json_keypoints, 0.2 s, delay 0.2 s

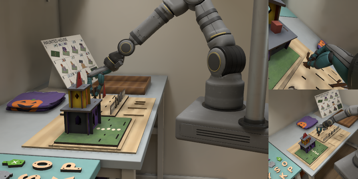R 534 93 99, 5 14 -99, 95 29 9, 0, tips 13 32 105, 18 44 106, 4 44 106. Base. Camera -150 1154 415, 42 -87 -23, -90 -43 -1
{"arm": {"points": [528.2, 75.7, 217.9, 524.5, 90.2, 98.4, 543.5, 96.0, 100.2], "thumb": [13.0, 31.9, 104.8], "index": [18.4, 44.3, 105.9], "middle": [3.6, 43.9, 106.5]}, "base": [0.0, 0.0, 0.000]}

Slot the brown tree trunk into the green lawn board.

{"arm": {"points": [424.7, 115.1, 225.2, 441.6, 133.5, 107.4, 459.9, 139.5, 112.6], "thumb": [13.7, 41.0, 102.0], "index": [17.7, 38.7, 103.9], "middle": [3.8, 39.2, 104.1]}, "base": [0.2, -0.2, 0.000]}
